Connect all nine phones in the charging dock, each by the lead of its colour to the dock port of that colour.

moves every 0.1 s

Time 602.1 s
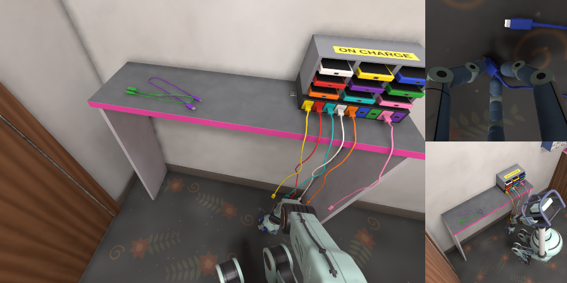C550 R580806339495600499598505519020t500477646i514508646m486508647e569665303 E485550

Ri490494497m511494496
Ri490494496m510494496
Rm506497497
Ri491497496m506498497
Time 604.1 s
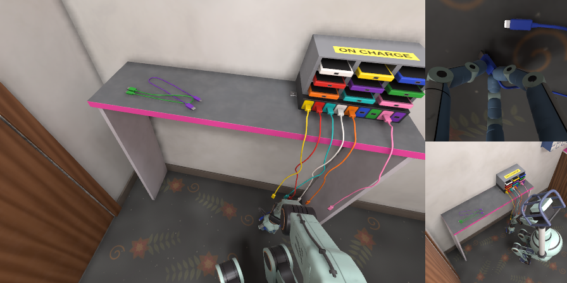C550 R580806339495600499598505519007t500478646i504501643m492501645e569666303 E485550

Ri491498495
Rt500509500i490498494
Rt500512498i489497493
R500500500t500515496i488495491
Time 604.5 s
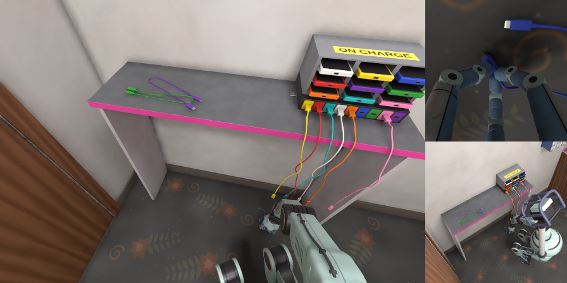C550 R580806339495600499598505519004t500486648i503505644m492504646e569666303 E485550

Rt500517494i488492490
Rt500518492i488489490
Rt500516491i490485490
Rt500512491i492482490m507494496
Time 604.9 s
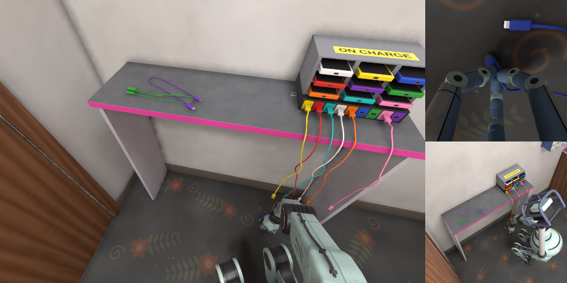C550 R580806339495600499598505519002t500492646i503508645m491506646e569666303 E485550

Rt500495500i500492498m509494495
Rt500491501i500494498m511492493
Rt500488503i498496498m510494494
Ri498498499
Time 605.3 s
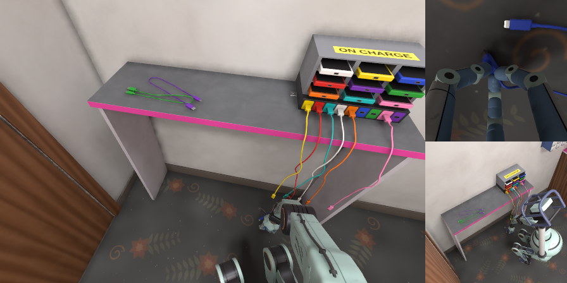C550 R580806339495600499598505519004t500482647i505503644m494501645e569666303 E485550

Rt500497502
Rt500505500
Rt500509499i498498499
Rt500512497i498497499
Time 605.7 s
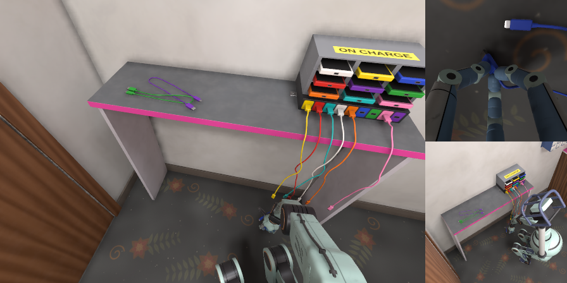C550 R580806339495600499598505519003t500483649i505503644m494501645e569666303 E485550

Rt500517495i499496498m508497495
Rt500519493i498495498
Rt500521490
Rt500521488i496492496m506495496
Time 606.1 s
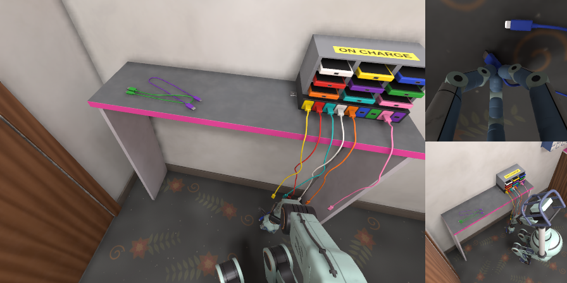C550 R580806339495600499598505519000t500492647i509507647m496503644e569666303 E485550

Rt500502498
Rt500495500i495491496
Rt500492500i496492496
Rt500497500i497494497
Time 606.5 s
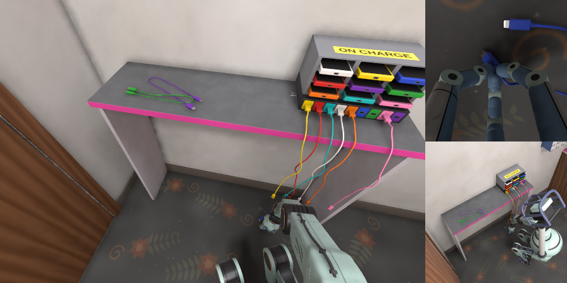C550 R580806339495600499598505519002t500486646i510503646m496499643e569666303 E485550

Rt500502500i498496498
Rt500507500i498496498
Rt500510500
Rt500507499i503502500m497504503
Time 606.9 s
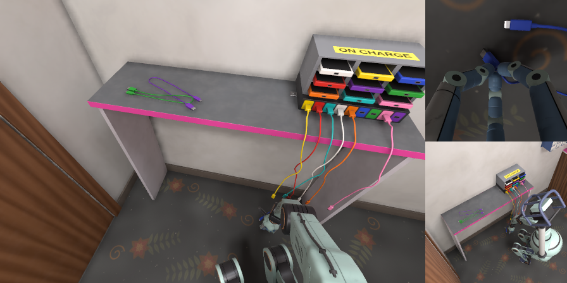C550 R580806339495600499598505519002t500489648i512505647m496501644e569666303 E485550

Rt500491498i507504499m492506502
Rt500492498i508503499
Rt500491498i508503499m492505501
Rt500489500i502502500m492504501
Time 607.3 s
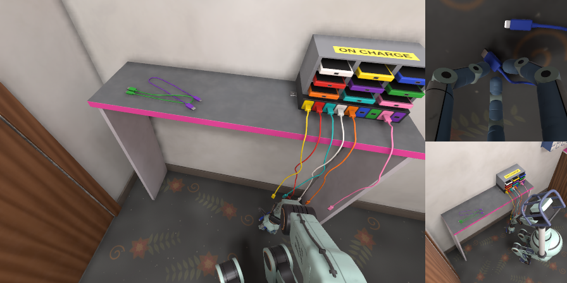C550 R580806339495600499598505519020t500481646i520508646m488507646e569666303 E485550

Rt500493500i498501500
Ri497501501
hold
hold
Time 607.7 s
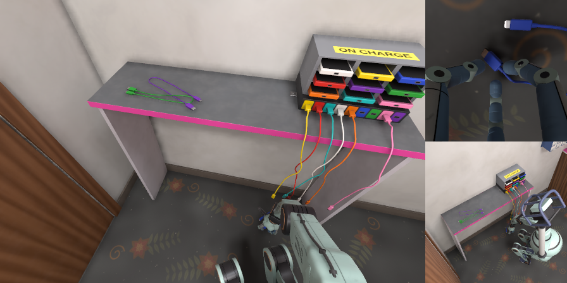C550 R580806339495600499598505519027t500475646i517509647m483509646e569666303 E485550

Ri499500500
hold
hold
B501500500
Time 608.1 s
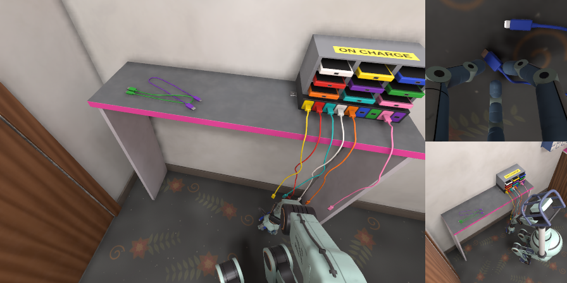C550 R580806339495600499598505519026t500475646i517509647m483509646e569666303 E485550

B503499500
B505499500
B507499500
B506499500
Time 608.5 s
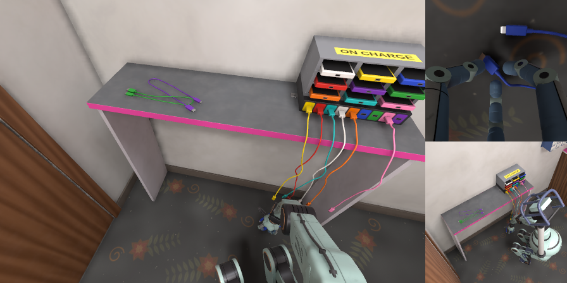C550 R580806339495600499598505519026t500475646i517509647m483509646e569666303 E485550

B504499500
hold
hold
hold
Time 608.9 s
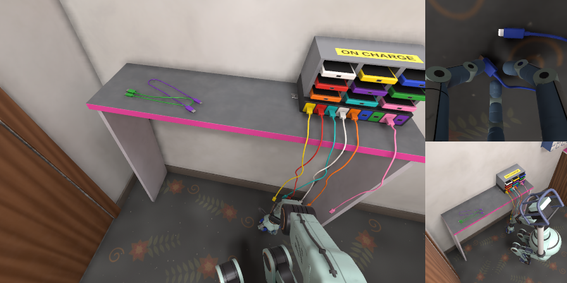C550 R580806339495600499598505519026t500475646i517509647m483509646e569666303 E485550

hold
hold
R501501499500502498500
R502503499500503496500
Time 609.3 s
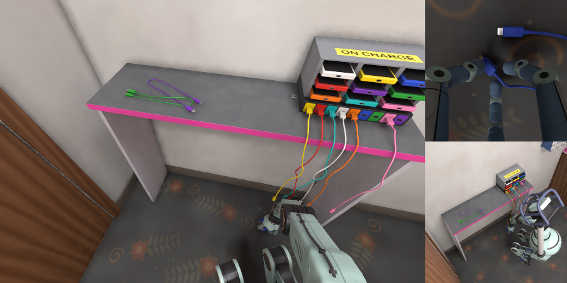C550 R580806339497600499599503517026t500475646i517509647m483509646e569666303 E485550

R503504499501504496500
R503503499501504496500
hold
hold
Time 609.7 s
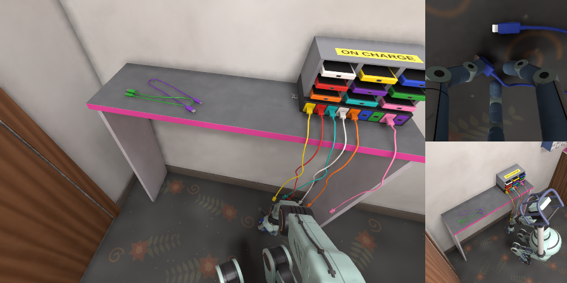C550 R581807338502600500599498513026t500475646i517509647m483509646e568667302 E485550

hold
Ri495497500m505498500
Ri492496500m507496500
Rm508496500
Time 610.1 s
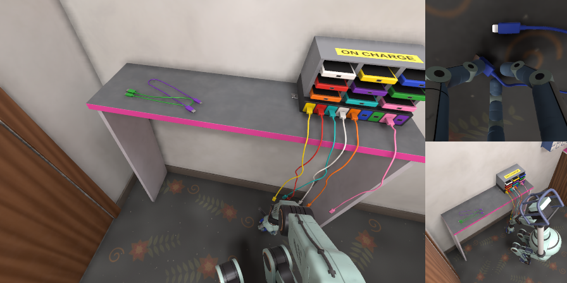C550 R581807338502600500599498513019t500475646i512507647m488507647e568667302 E485550

hold
hold
Ri499499500
hold
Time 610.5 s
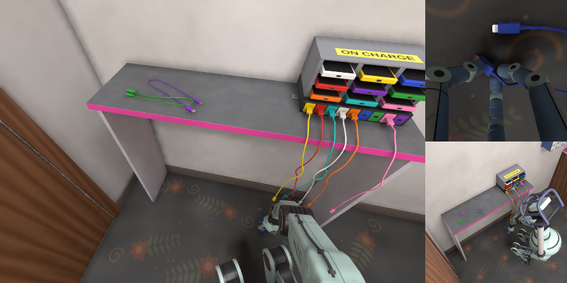C550 R581807339502600500599498513014t500475646i509505647m491505647e568667303 E485550

hold
hold
R499499500
R497498500
R496497500
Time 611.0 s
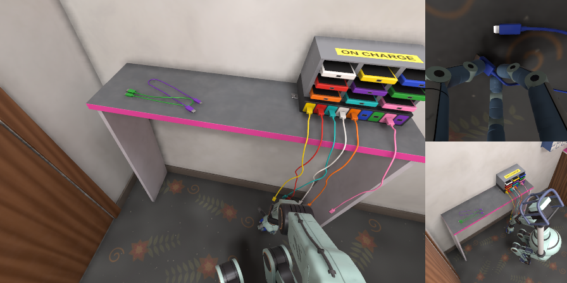C550 R580807339502600500599498513014t500475646i509505647m492505647e567666303 E485550

R496496499
R496496499
R497497500
R498498500
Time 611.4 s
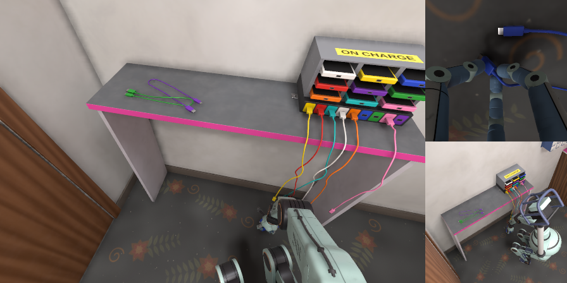C550 R579805338502600500599498513014t500475646i509505647m492505647e567663306 E485550

hold
hold
hold
hold
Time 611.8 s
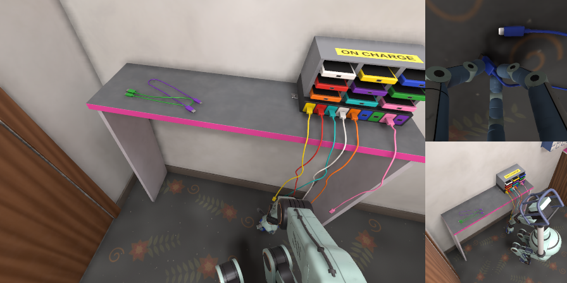C550 R579805338502600500599498513014t500475646i509505647m492505647e566663307 E485550

hold
hold
hold
hold
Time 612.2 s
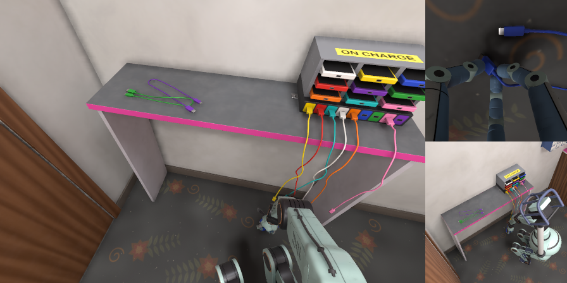C550 R579805338502600500599498513014t500475646i509505647m492505647e567663307 E485550

R499501500
hold
R499501500
hold
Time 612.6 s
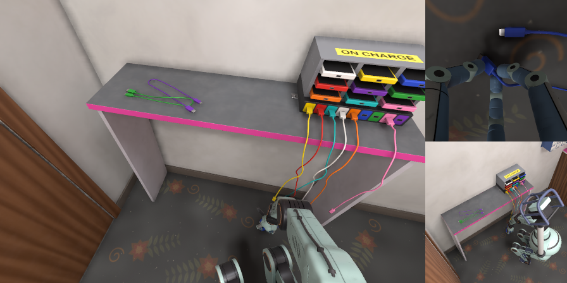C550 R578806338502600500599498513014t500475646i509505647m492505647e566663306 E485550

hold
hold
Rt500506500
hold
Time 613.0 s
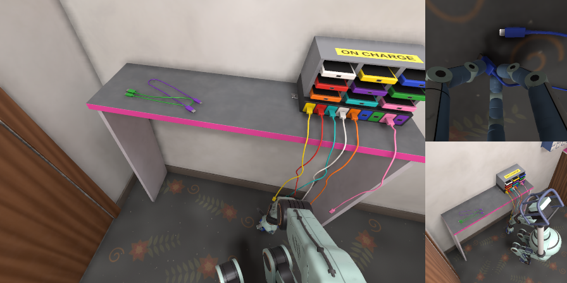C550 R578806338502600500599498513012t500478646i509505647m492505647e566663306 E485550

hold
hold
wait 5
R499498500
R498496500
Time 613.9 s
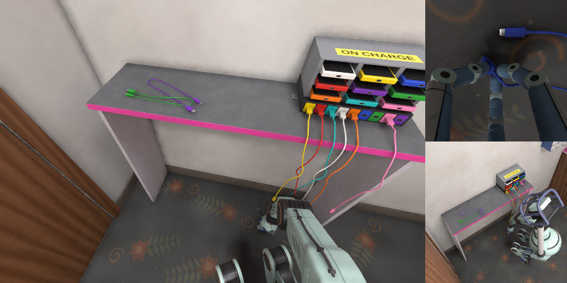C550 R578805338502600500599498513010t500481646i509505647m492505647e566663307 E485550

hold
R499499500
hold
R500500500
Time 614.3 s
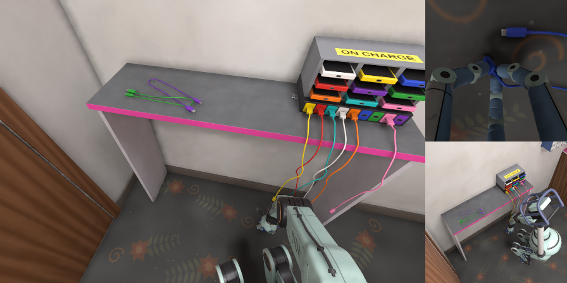C550 R578805338502600500599498513010t500481646i509505647m492505647e566661308 E485550

Rt500508500i495497497m505497497
Rt500509500
hold
Rt500508499
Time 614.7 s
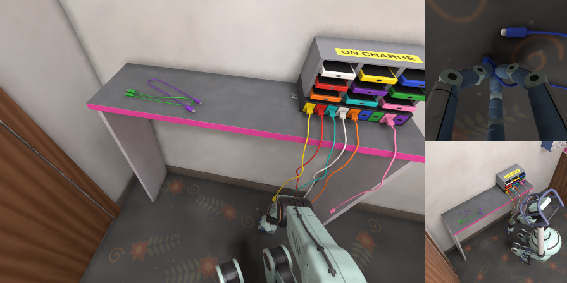C550 R578805338502600500599498513004t500486647i508504646m493504646e566662308 E485550

Rt500511498
Rt500513497
Rt500514496
Rt500512494
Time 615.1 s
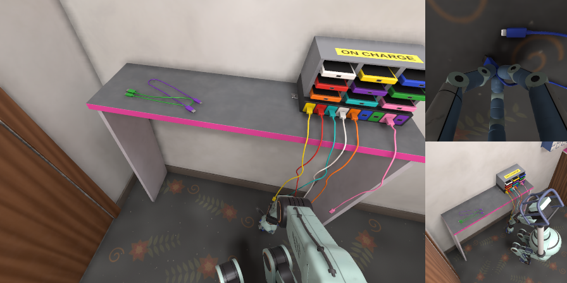C550 R578805338501600500599499513003t500492648i508507647m493507647e566661308 E485550

Rt500510492m507491495
Rt500504494i495494497m510486492
Rt500501495i492489494m509483491
Rt500501495i489487492m509482490
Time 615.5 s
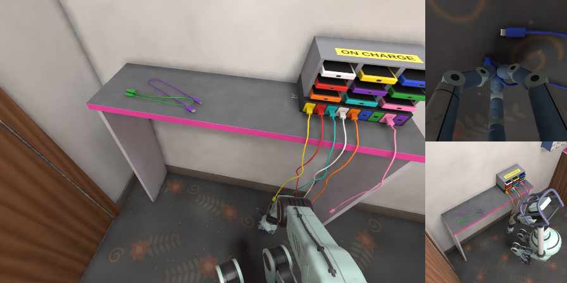C550 R578804338502600500599498513003t500489646i508504646m493504646e566661308 E485550

Ri488488491m509483490
Rt500508497i486491490m511486490
Rt500512499i484494490m513490490
hold
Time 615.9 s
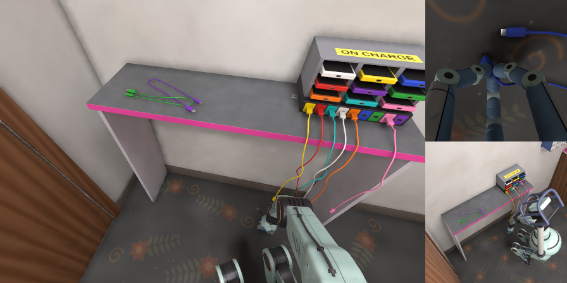C550 R578804338502600500599498513004t500485646i507500645m492500645e566661308 E485550

R500499499
R500497498i494502497m507502497
R499494495i491502495m511502495
R498492490i489501494m514500493
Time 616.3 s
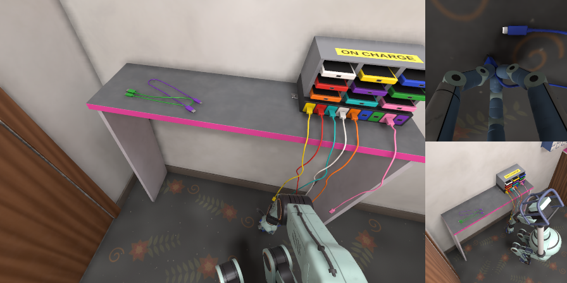C550 R578803337501600500599499513003t500491647i508506647m493506647e566659310 E485550

R497492487t500507497i487497492m515496491
R497494486i485493491m515492491
R497496487t500506498i486491491m514490491
R498497489
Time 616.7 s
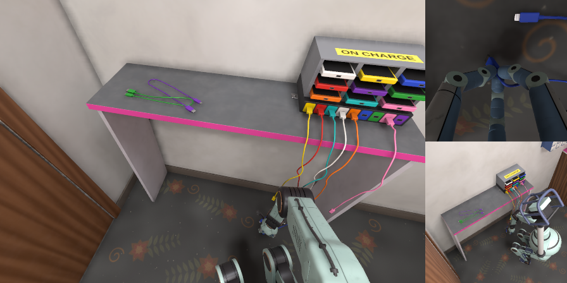C550 R576801332502600501599498513003t500492647i508506646m493506646e566654314 E485550

R498498492
R499499496i492494496m505494496
Ri488491493m507491493
Ri488490492m509489492
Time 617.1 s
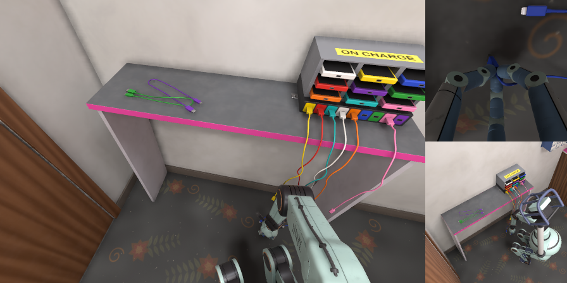C550 R576800329502600500599498513002t500491648i508505646m493505646e566653314 E485550

Ri487490491m511487491
Ri487490490m512487490
Rm512488490
hold
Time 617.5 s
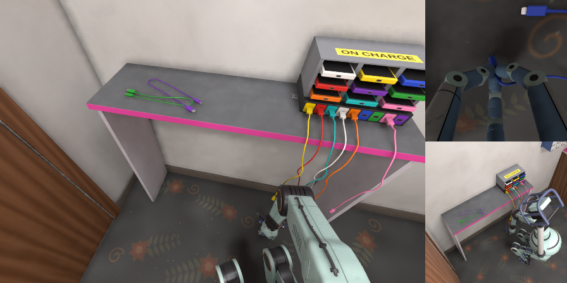C550 R576800329502600500599498513002t500489648i509503646m493502646e566653314 E485550

hold
R500503500
R500506500
R500507500
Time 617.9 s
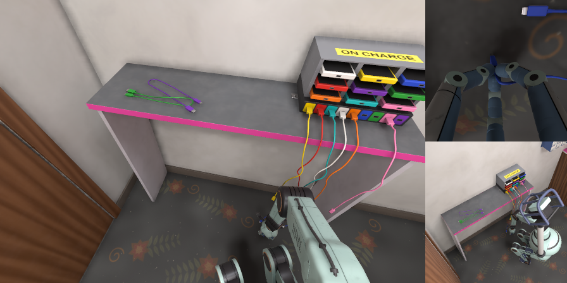C550 R576801330501600500599498513002t500489648i509502646m493501645e566654313 E485550

R500507500
R501506501
R502504499i493500497m504501498
R502504498i488500495m505502498
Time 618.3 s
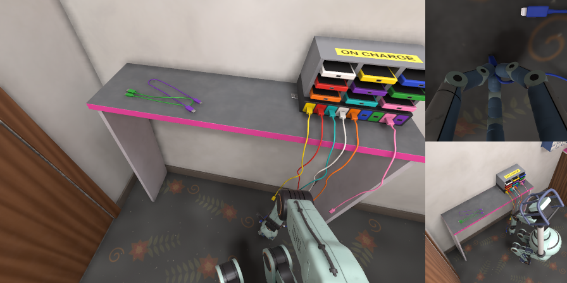C550 R576803330502600500599498513002t500490648i509503646m494502645e566656312 E485550

Ri484499493m504500499
Rt500505498i484496492m504496498
Ri484494491m505494497
Rt500502498i486492491m501500500
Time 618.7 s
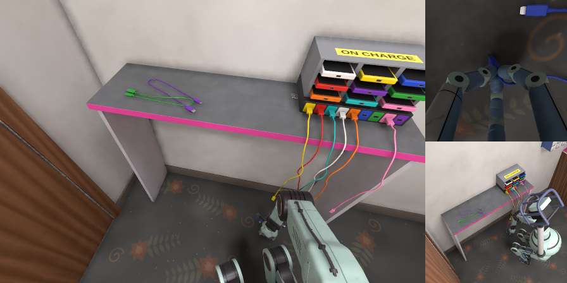C550 R577803330502600500599498513002t500492647i508507647m493506646e566657312 E485550

Rt500491498i487491491m499499500
Ri488490491m498499501
Rt500491498i489489492m497500502
Rt500491498i492492494m498502503
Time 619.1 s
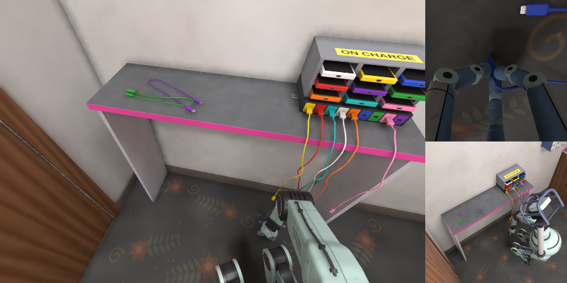C550 R577803330502600500599498513005t500483645i504502644m491504646e566657312 E485550

R499502499t500490498i496495498m500502503
Rt500487499i502500502m502503502
hold
Rt500499504i511511507m502499498
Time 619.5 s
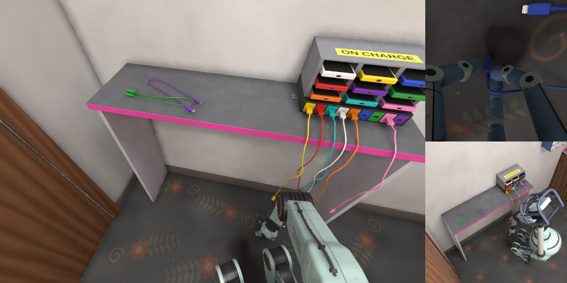C550 R577804329502600500599498513015t500469644i503499644m491507649e566657311 E485550

Ri508508504
Ri504504501
Ri500499499
hold
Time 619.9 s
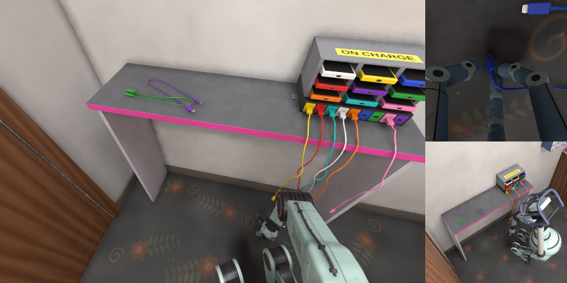C550 R577804329502600500599498513017t500472647i510506647m492505647e566657311 E485550

Ri499499500
hold
hold
hold
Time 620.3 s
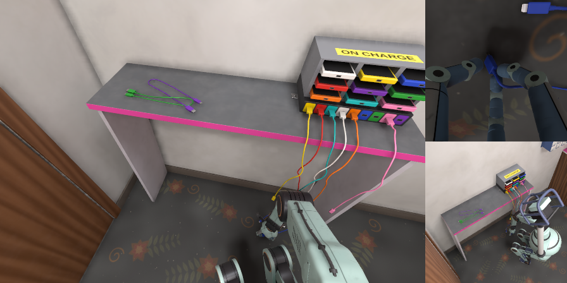C550 R577804329502600500599498513016t500472648i509505647m492505647e566657311 E485550

hold
hold
hold
Rt500500499
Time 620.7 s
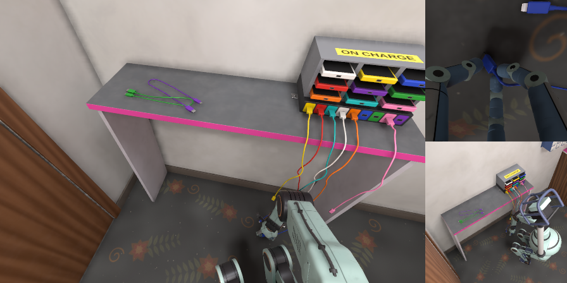C550 R577804329502600500599498513016t500472648i509505647m492505647e566657311 E485550

hold
hold
hold
R500500500503500496500
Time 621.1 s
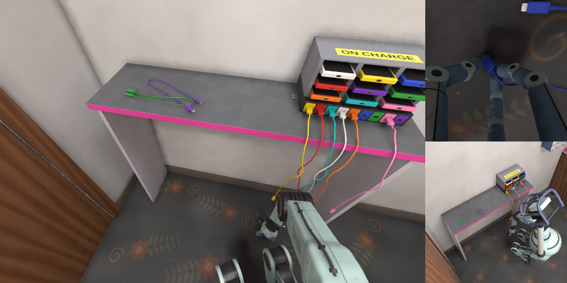C550 R577804329502600500599498513016t500472647i509505647m492505647e566657311 E485550

R499500500505500492500
R498500499506499490500
R499500499506499490500
R499499499505498489500
